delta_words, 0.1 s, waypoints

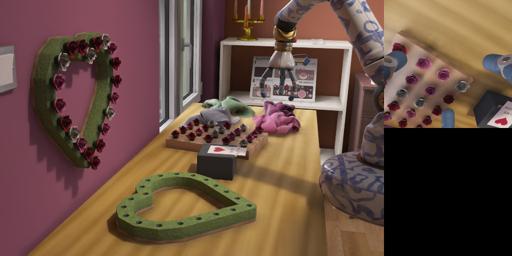R 305 321 1616, -4 100 -1, -31 -2 -95, 92, tips 0 -59 147, 45 26 147, -45 26 147. Base. Camera 529, 0 27 96, 100 -1 0

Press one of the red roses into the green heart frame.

R left 5 down 10 away 28 tipaway 1 close 12t500506500i493496500m507496500 B500500500
